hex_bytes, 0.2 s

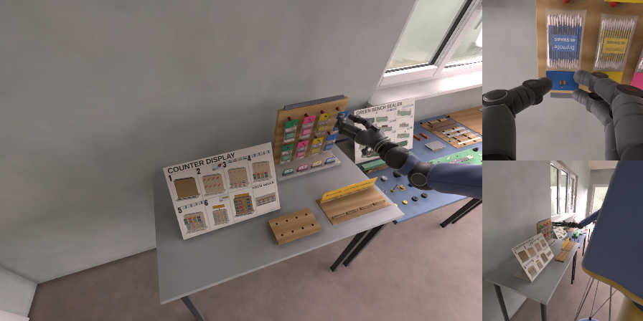R 452 531 786, -33 2 94, -94 -1 -33, 30, tips 0 -26 176, 15 25 178, -15 26 177. Base. Camera 1601, 0 70 71, 100 1 0

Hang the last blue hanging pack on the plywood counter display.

77A7FC8177F37EE7F9D09800800800800800800800800800800800800
